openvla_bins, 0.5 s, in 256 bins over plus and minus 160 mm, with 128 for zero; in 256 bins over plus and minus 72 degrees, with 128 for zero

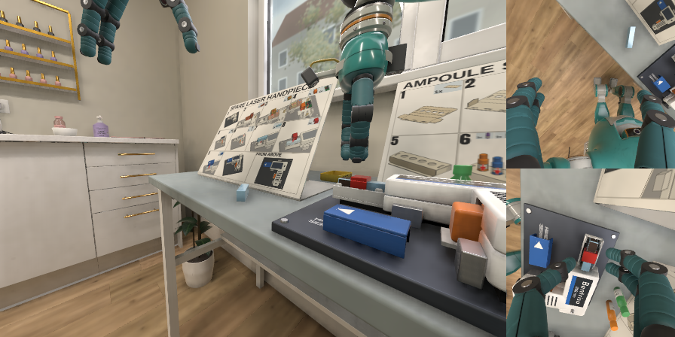R 152 -27 250, 0 99 12, 46 -10 88, 41, tips 0 -29 145, 12 29 147, -12 28 147. L -157 -174 238, 0 99 12, 99 2 -14, 126, tips 0 75 145, 12 -74 147, -12 -74 147. Base. Camera 97, 0 -99 -12

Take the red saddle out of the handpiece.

128 150 129 127 129 128 82 128 128 128 128 128 128 128 128 128 128 128 128 128 128 128 255 128 128 128 128 128 128 128 128 128 128 128 128
